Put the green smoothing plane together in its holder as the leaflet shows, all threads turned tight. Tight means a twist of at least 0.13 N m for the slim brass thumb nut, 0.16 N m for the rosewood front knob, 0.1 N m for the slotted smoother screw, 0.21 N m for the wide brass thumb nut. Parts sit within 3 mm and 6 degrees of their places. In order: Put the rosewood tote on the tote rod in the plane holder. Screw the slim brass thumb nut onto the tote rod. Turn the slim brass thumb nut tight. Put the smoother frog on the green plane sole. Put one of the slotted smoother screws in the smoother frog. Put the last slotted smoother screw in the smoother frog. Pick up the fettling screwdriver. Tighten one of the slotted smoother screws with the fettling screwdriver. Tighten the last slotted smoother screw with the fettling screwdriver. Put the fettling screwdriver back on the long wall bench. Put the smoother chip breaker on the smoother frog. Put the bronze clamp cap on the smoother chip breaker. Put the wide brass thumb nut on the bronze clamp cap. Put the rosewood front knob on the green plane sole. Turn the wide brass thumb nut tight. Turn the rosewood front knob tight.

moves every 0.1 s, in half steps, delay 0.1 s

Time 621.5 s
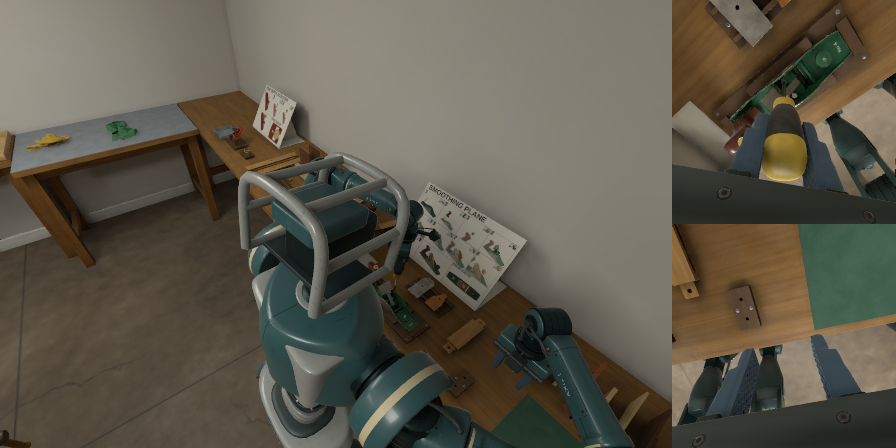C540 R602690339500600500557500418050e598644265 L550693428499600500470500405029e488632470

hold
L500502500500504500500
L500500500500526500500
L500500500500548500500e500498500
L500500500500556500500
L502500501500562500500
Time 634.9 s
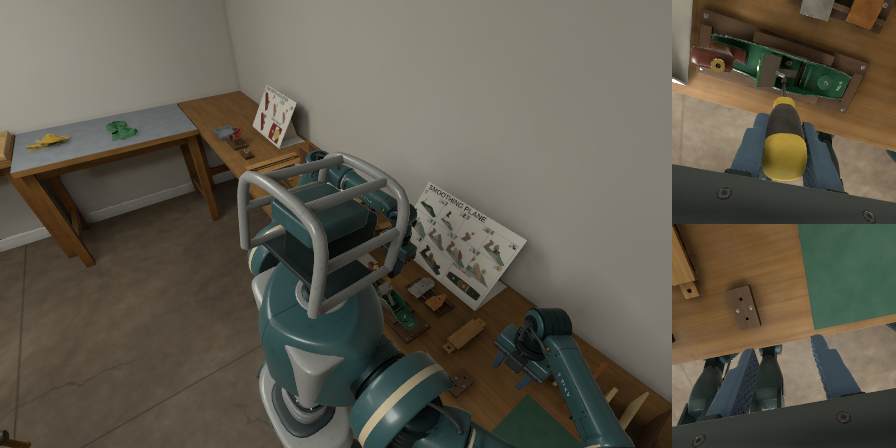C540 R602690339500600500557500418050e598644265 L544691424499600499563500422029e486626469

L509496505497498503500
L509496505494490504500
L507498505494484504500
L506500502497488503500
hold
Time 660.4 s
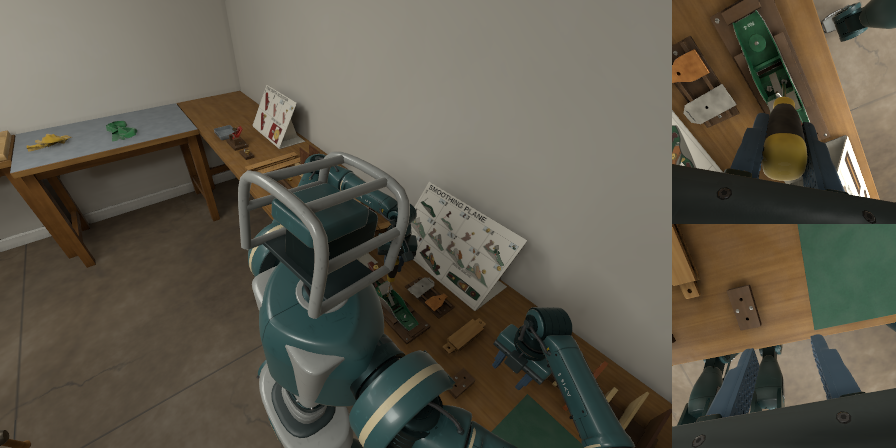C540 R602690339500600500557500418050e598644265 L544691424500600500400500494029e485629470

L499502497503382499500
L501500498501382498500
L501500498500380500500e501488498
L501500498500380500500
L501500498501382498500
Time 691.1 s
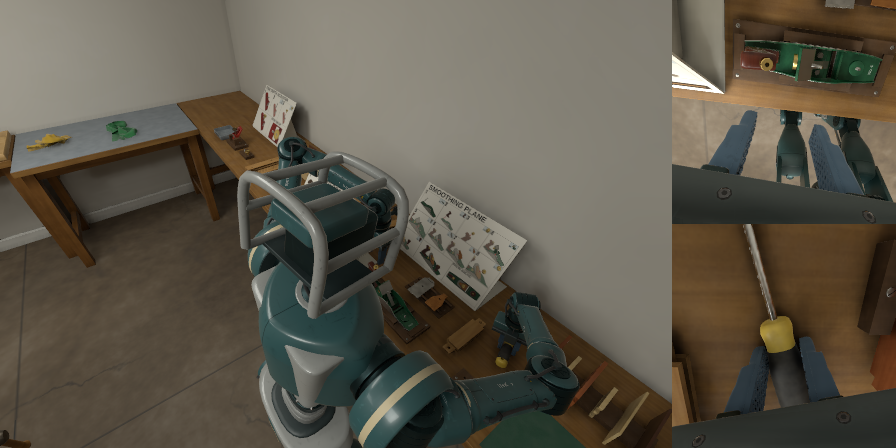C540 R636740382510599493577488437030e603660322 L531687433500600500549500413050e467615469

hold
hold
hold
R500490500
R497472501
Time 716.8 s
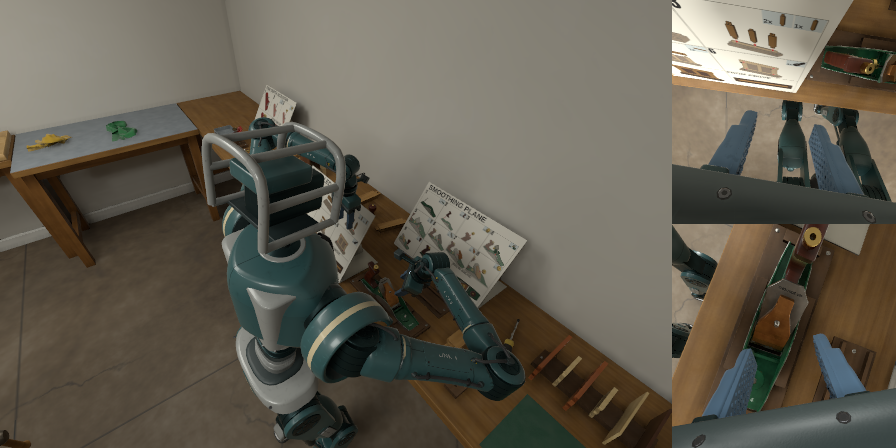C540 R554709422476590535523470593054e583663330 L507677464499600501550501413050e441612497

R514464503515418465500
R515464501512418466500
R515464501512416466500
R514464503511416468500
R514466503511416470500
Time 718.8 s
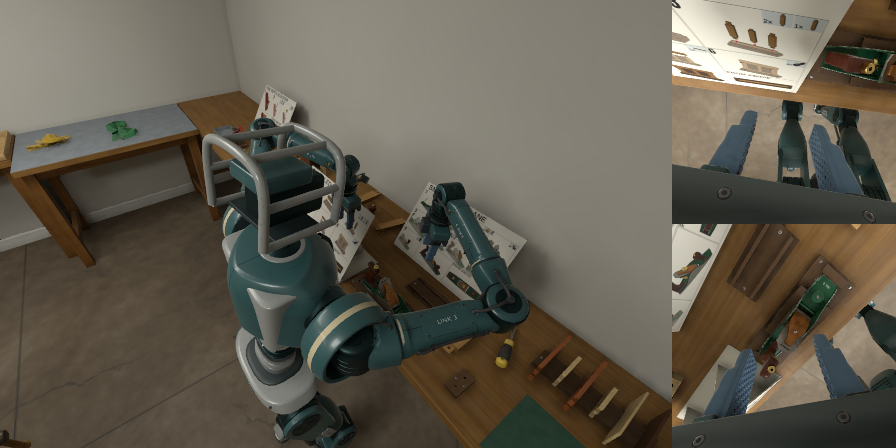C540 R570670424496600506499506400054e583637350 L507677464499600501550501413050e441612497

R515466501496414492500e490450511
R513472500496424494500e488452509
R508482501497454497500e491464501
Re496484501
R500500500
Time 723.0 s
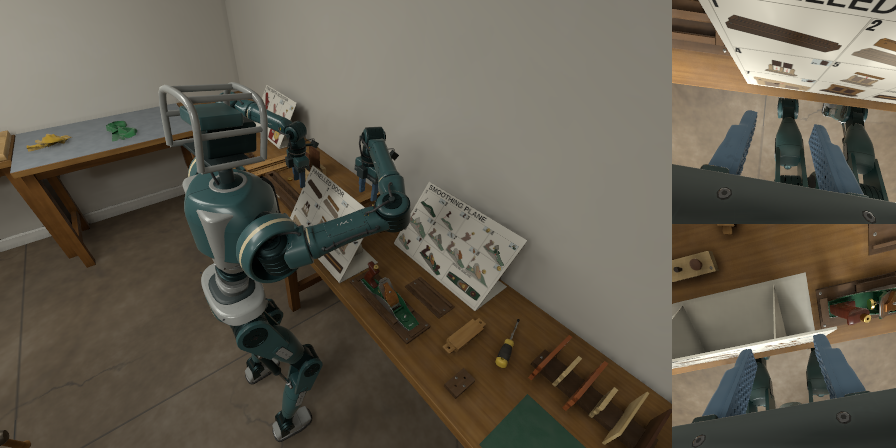C540 R527663487499600500557500418054e534624415 L461677527499600501549501413050e396612561

B499539499
B499539500
B499540500
B500540499
B500540499
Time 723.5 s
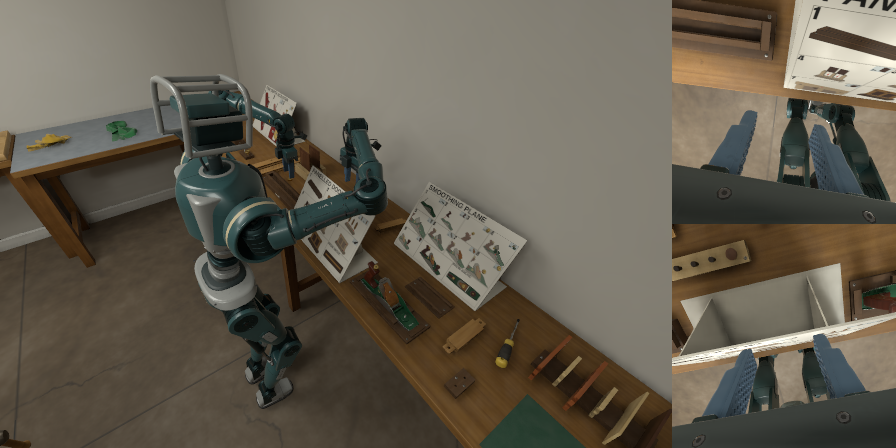C540 R514663504499600500557500418054e521624432 L449677544499600501549501413050e383612579

B499540499
B499541500
B499541500
B499541499
B499541499
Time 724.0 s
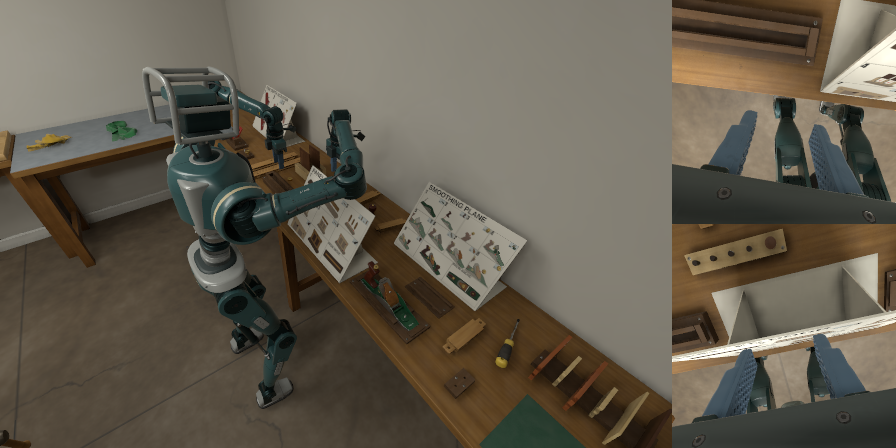C540 R501663522499600500556500417054e508624450 L436677563500600501549501413050e370612597

B499541499
B500541500
B500541500
B499540499
B499540499
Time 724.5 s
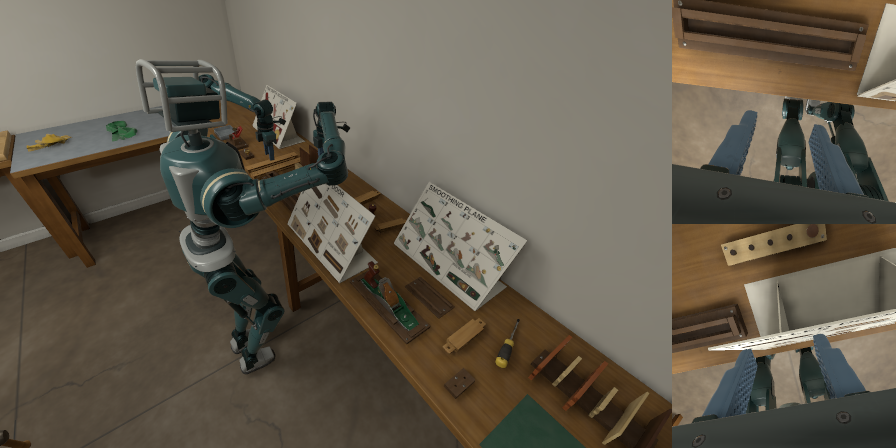C540 R488663540499600500556500417054e495624468 L423677581499600501549501413050e358612616

B499540500
B499540500
B499539499
B500539499
B500538499
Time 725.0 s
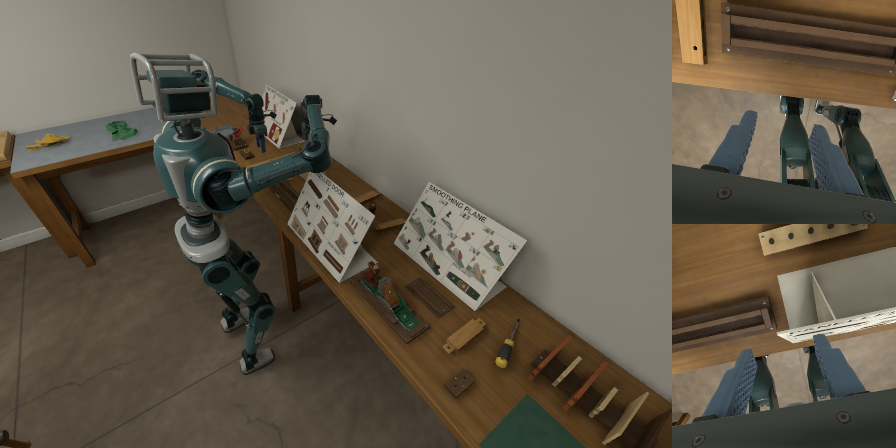C540 R475663558499600500556500417054e482624486 L410677599500600500549501413050e345612633

B499538500
B499537500
B499536499
B499536499
B500535500
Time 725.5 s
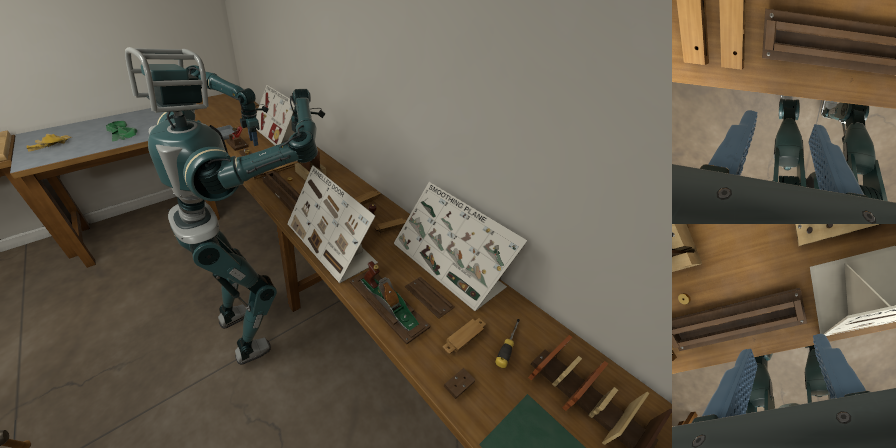C540 R464663575499600500556500417054e470624502 L399677615500600501548501412050e334612650

B500534500
B499534499
B499533499
B499532500
B500531500
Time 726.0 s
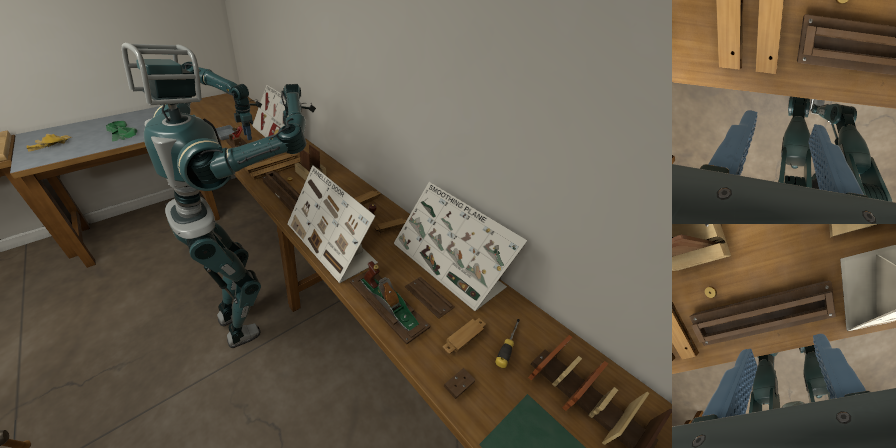C540 R453663590499600500556500417054e459624517 L388677631500600501548501412050e323612666

B500530499
B500529499
B499528500
B499527500
B499525500
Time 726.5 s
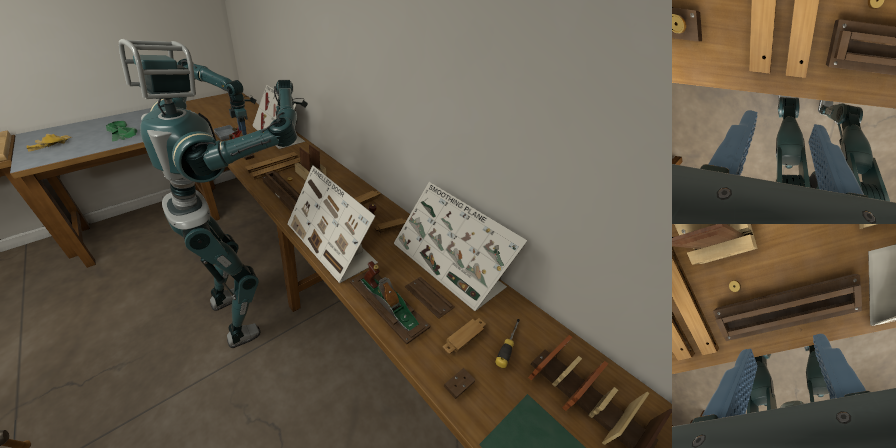C540 R444663603499600500555500417054e450624531 L379677644499600501548501412050e314612679

B500524500
B500523500
B500523499
B499521499
B499520500
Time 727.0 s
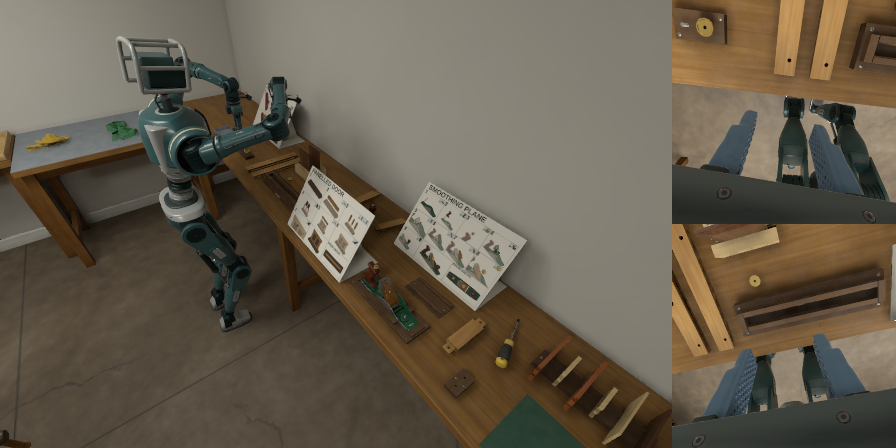C540 R436663614499600500555500417054e442624541 L371677655499600501548501412050e306612690

B500518500
B500517500
B500516500
B500515500
B500513499
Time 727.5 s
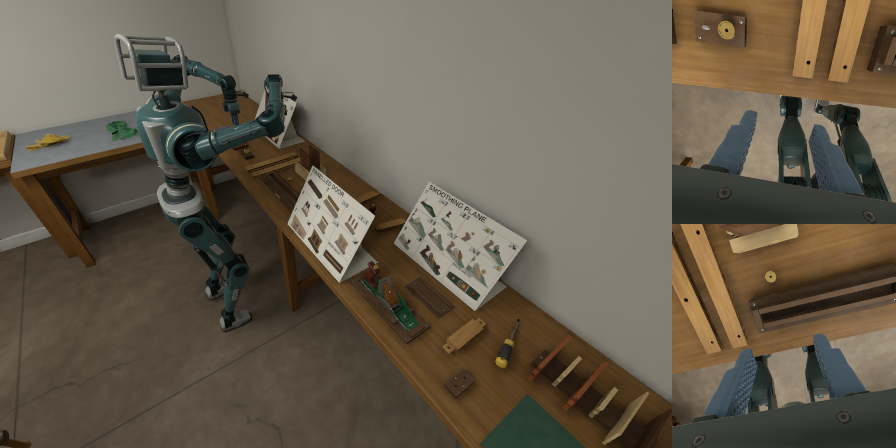C540 R430663622499600500555500417054e436624550 L366677663499600501548501412050e301612698

B499512499
B499510500
B500509500
B500507500
B500506500
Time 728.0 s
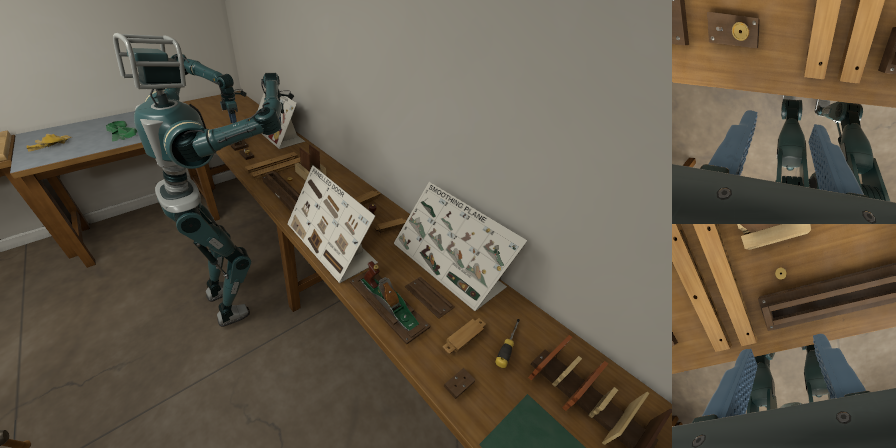C540 R427663627499600500555500417054e433624554 L362677668500600501548501412050e297612703

B500505500
hold
B500502500
hold
hold
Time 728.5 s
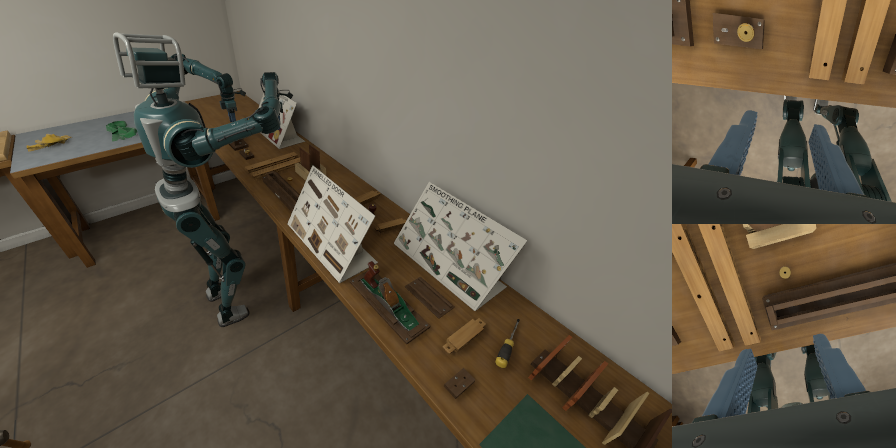C540 R426663629499600500555500417054e431624556 L361677670500600501548501412050e296612705

hold
hold
R506526502500500500488
R511556504
R518582504
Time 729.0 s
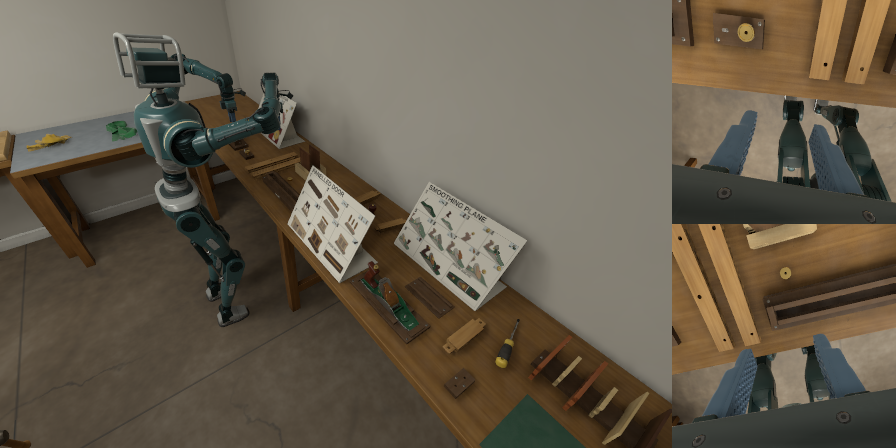C540 R426665629499600500555500417054e432625556 L361677670500600501548501412050e296612705

R520596505
R521604506
R521604507
R521604507
R521604507501498498500
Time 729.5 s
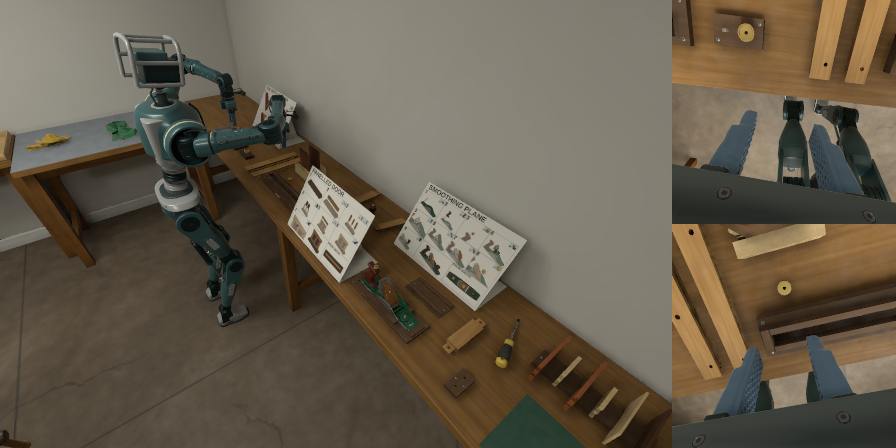C540 R431691630499600500555500417042e434638556 L361677670500600501548501412050e296612705

R521600507
R517594506
R513572505
R509552503
R506544500
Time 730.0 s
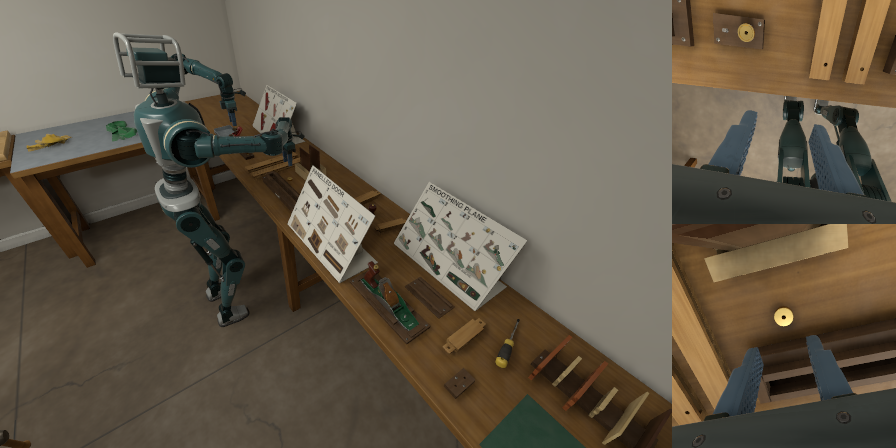C540 R436717632500600499556500417042e433651559 L361677670499600501548501412050e296612705

R502544501
R500544500
R500540500
R500526500
hold
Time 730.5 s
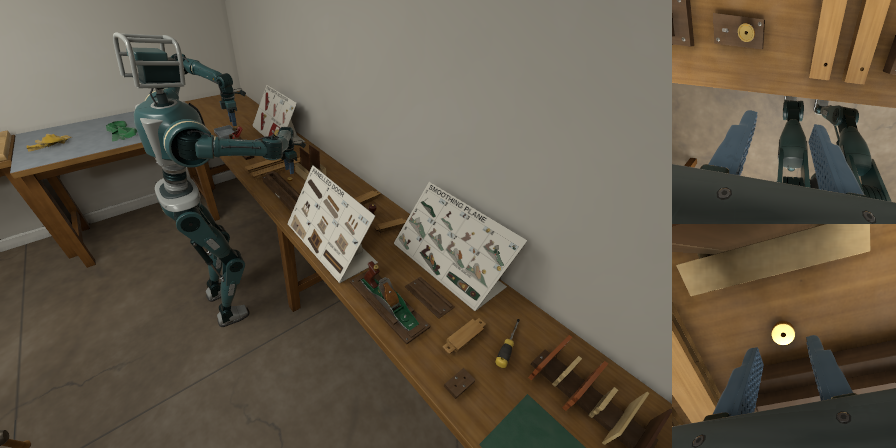C540 R437729632500600499556500417042e432657560 L361677670499600501548501412050e296612705

hold
hold
R496522499502500501496
R492546497
R494552498
R497542501
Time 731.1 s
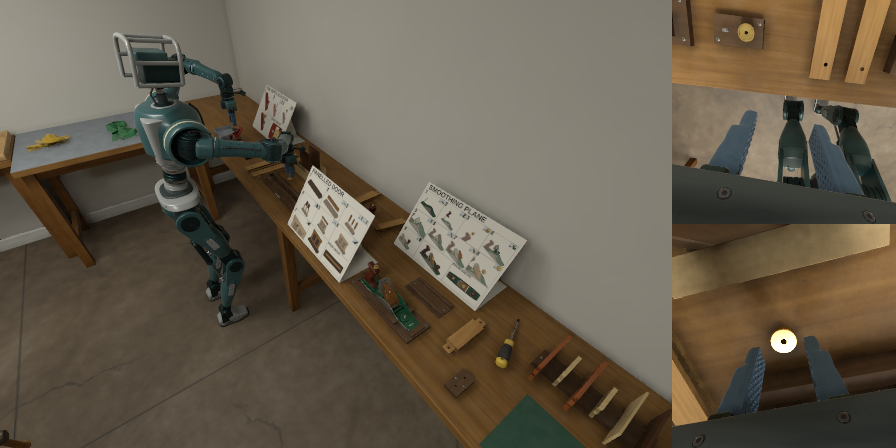C540 R436735632500600500556500417038e431660560 L361677670499600501548501412050e296612705

R500524500
R500508500
hold
hold
R500498500500500500492
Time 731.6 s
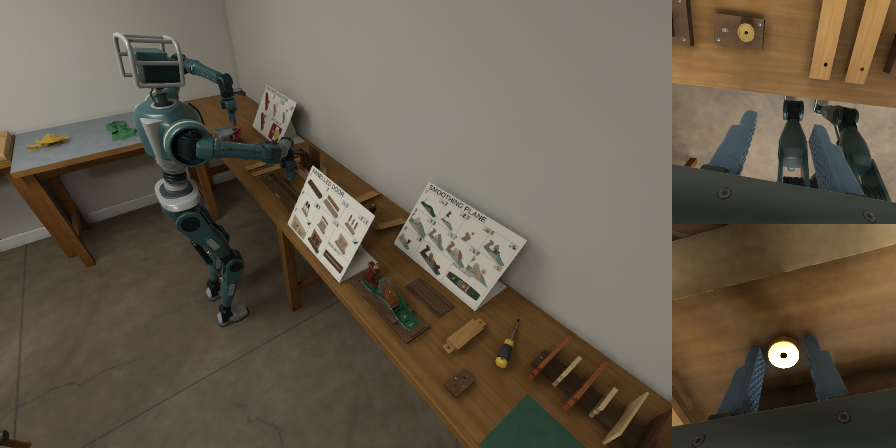C540 R436741632500600500556500417038e430663561 L361677670499600501548501412050e296612705

hold
R500500500500500500492
R500500500500500500492
hold
hold
R500500500500500500492
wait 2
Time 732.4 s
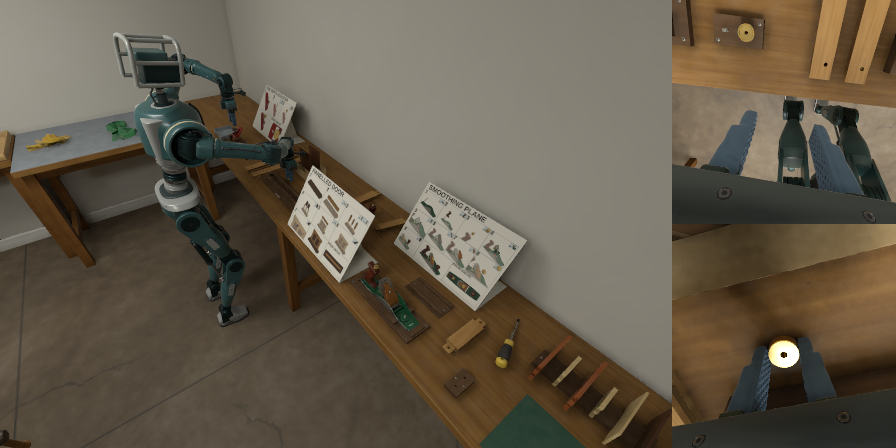C540 R436741632500600500556500417027e430663561 L361677670499600501548501412050e296612705

R500468500 L508494520
R500436500e512460491 L514486543500498500500
R500422500 L522478563500496500500
R500424500 L528474576500494500500
R500426500 L530472583
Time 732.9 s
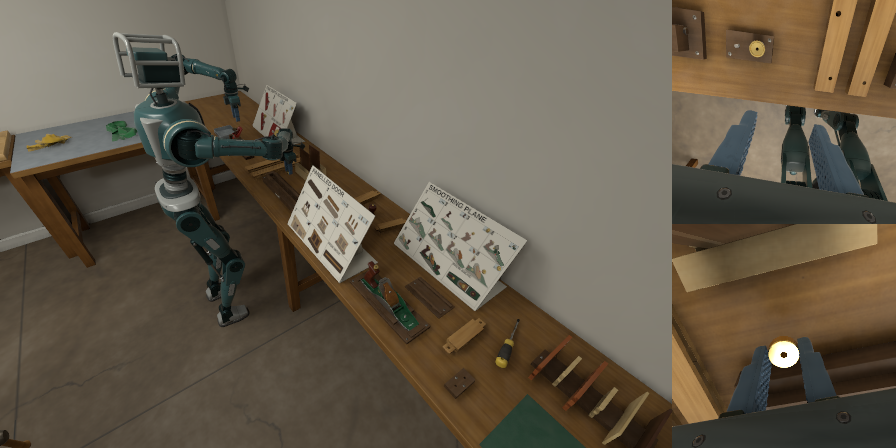C540 R436727632500600501556500417027e432656560 L365673681499600500550501413050e295613706

R501426498 L531470585500496500500
R501432496 L531470585501494498500
R502434494 L532472584501494498500e518492496
R501424485 L529474578
R502410477 L526474571502496501500
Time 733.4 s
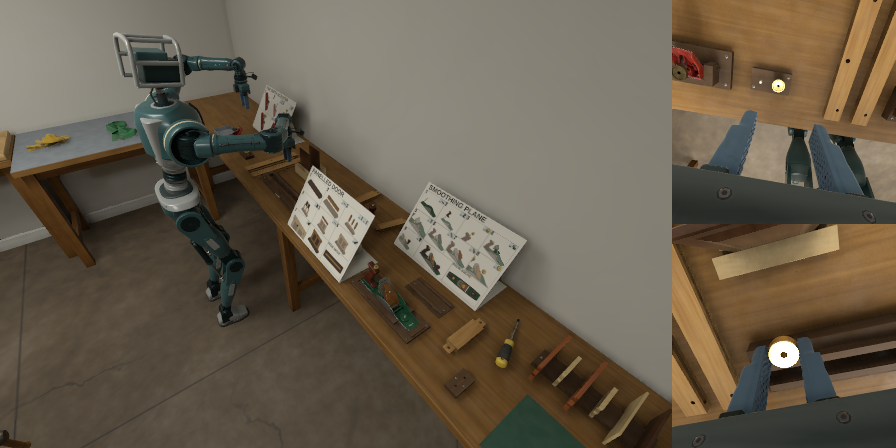C540 R436708631500600501556501417027e434647557 L373665704500600500554500416050e297613706

R501402473 L521480554
R503400473 L514488537501498498500
R503400473 L506494519
R503400473 L502498507
R502404475
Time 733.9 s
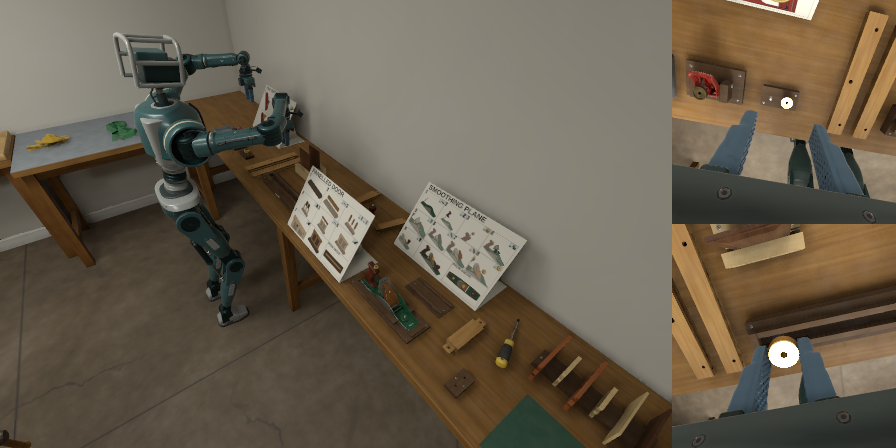C540 R437681624500600501556501417027e435635550 L377661715500600500555500417050e303613705

R502412477
R502432482
R502454488e494472492
R500476494
hold
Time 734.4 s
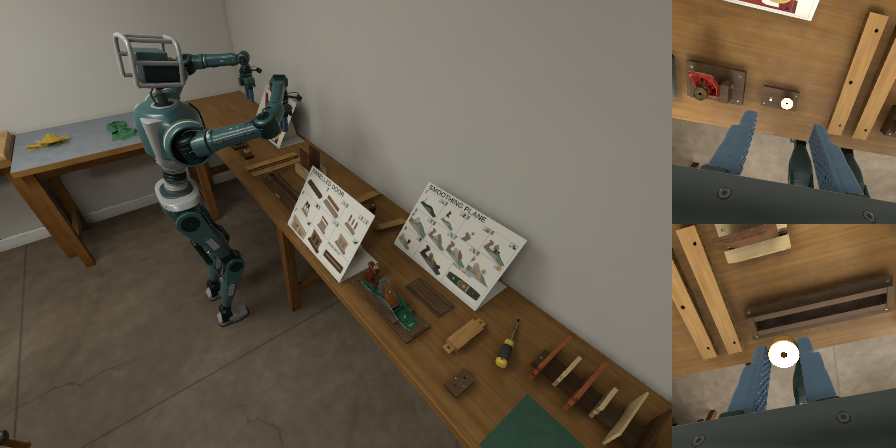C540 R437662619500600501556501417027e433625546 L377661715500600500555500417050e303613705

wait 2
B500499500
B500496498
B500493496
B499489494
B499484493
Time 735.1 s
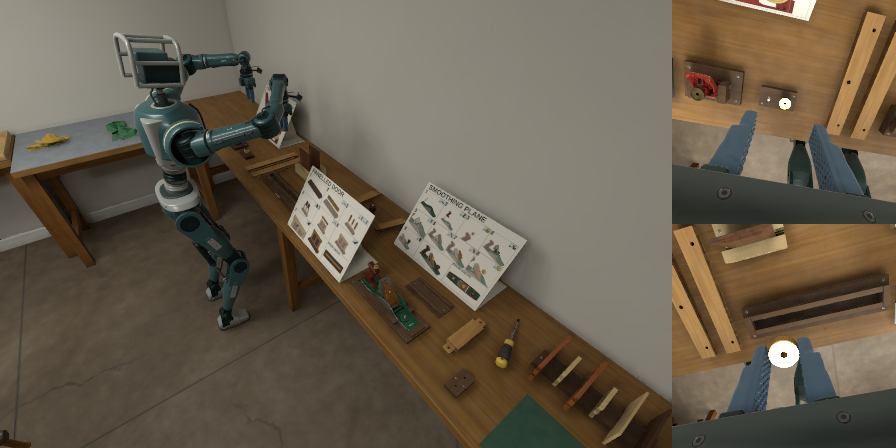C540 R438662617500600500555501417027e434625544 L379662713501600500555500416050e304613704

B499480491
B498477490
B498475488
B498472487
B498469485
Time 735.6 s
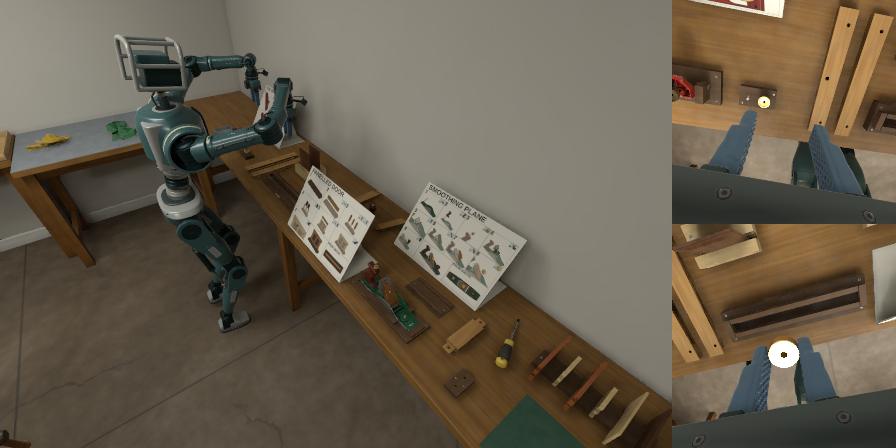C540 R445662602500600501552501415027e438625530 L389662701500600500552500414050e314613695

B498467484
B498465484
B497464483
B497463482
B497462482
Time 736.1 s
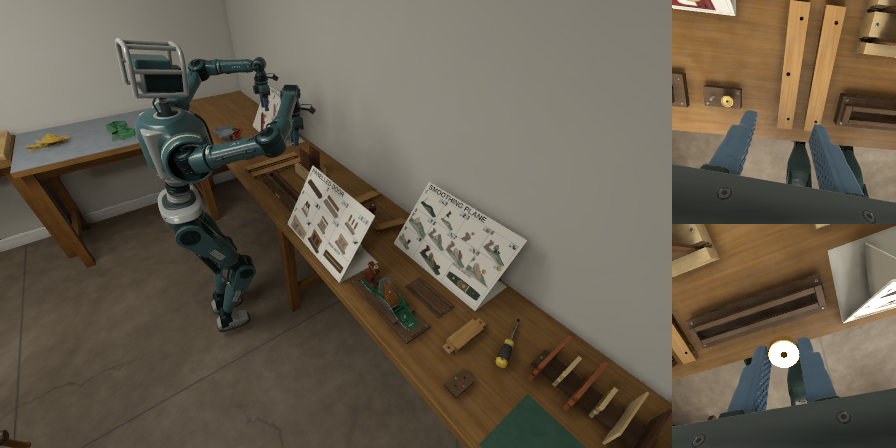C540 R455662578500600501547501412027e444625507 L405662680500600500547500411050e330613678

B497462483
B497463483
B498463483
B498464483
B498466484
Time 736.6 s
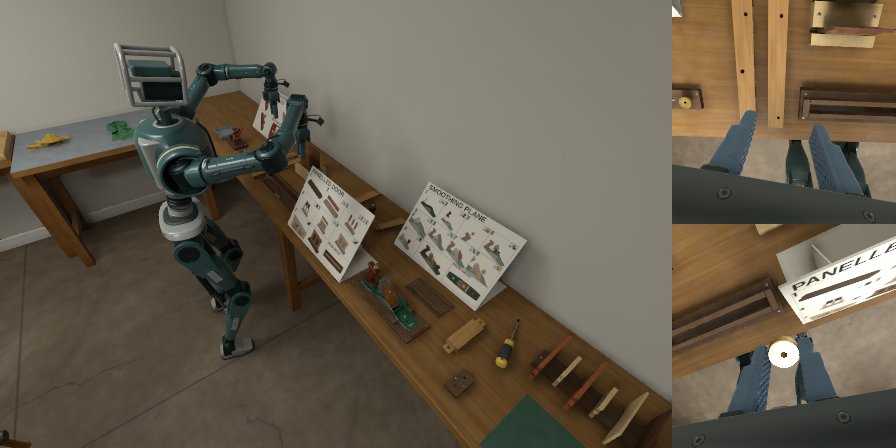C540 R464662551500600501541501409027e448625480 L421661656500600500540500409050e346613659

B498468485
B498471486
B498473487
B498476488
B498479490
